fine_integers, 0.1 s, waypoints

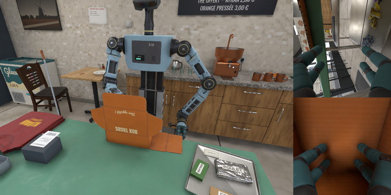R 424 -55 797, 0 0 -100, 100 6 0, 57, tips 18 -36 131, 19 37 131, -19 33 131, -19 -33 131. L 298 288 722, 96 3 -27, -27 -1 -96, 74, tips 19 45 131, 19 -45 131, -19 -45 131, -19 46 131. Base. Camera 1094 264 1364, -88 -23 -41, -26 97 2
42442,-5520,79686,21547,22832,-2,5661,1846,-3623,13059,1857,3658,13061,-1857,3276,13062,-1857,-3328,13055,29793,28839,72156,-14303,13830,-10475,7373,1860,4487,13104,1857,-4507,13102,-1857,-4501,13114,-1857,4580,13058,0,0,0

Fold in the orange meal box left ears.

42329,-5692,78976,21462,22898,-25,5898,1851,-3718,13058,1857,3715,13130,-1857,3744,13131,-1857,-3782,13126,31763,28875,72096,-14371,13926,-10441,7453,1859,4550,13094,1857,-4530,13093,-1857,-4517,13113,-1857,4603,13071,21,59,-6
